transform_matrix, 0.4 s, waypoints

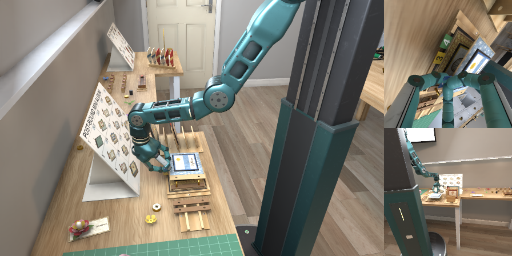R 341 -192 48, -58 15 -80, -76 24 60, 0, tips 0 -7 148, 6 4 134, -6 3 134. Base. Camera 607 582 709, -36 -78 -52, -91 42 1
matrix: -0.285 -0.760 -0.583 0.341 -0.958 0.242 0.153 -0.192 0.024 0.603 -0.797 0.048; gripper: 0.000; thumb: 0.000 -0.007 0.148; index: 0.006 0.004 0.134; middle: -0.006 0.003 0.134
base: 0.000 0.000 0.000

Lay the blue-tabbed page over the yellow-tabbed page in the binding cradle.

matrix: -0.285 -0.764 -0.578 0.344 -0.958 0.248 0.145 -0.186 0.033 0.595 -0.803 0.035; thumb: 0.000 0.010 0.134; index: -0.006 -0.004 0.125; middle: 0.005 -0.004 0.124
